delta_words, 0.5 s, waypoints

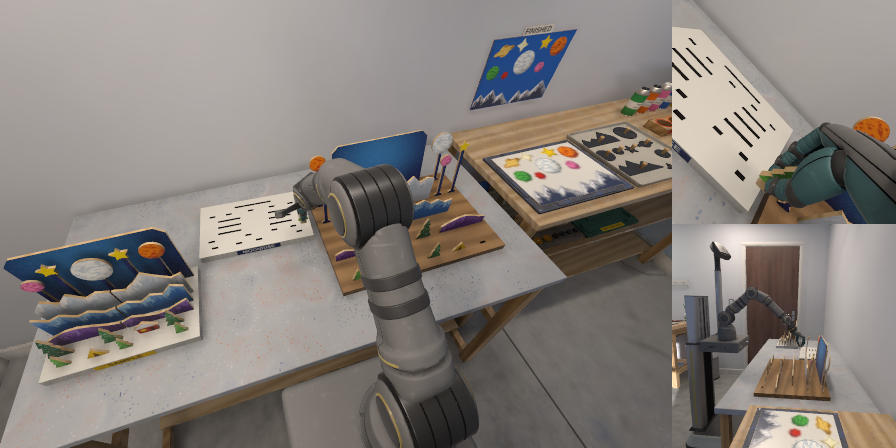R -95 644 592, 0 100 0, -26 0 96, 2, tips 13 31 104, 18 46 106, 4 46 106. Base. Head -18 49. Camera 760, 0 75 66, 100 0 0

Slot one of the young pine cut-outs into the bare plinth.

R left 120 down 39 near 13 tipaway 0 close 2t500508497i499494498m500497499 B500500500
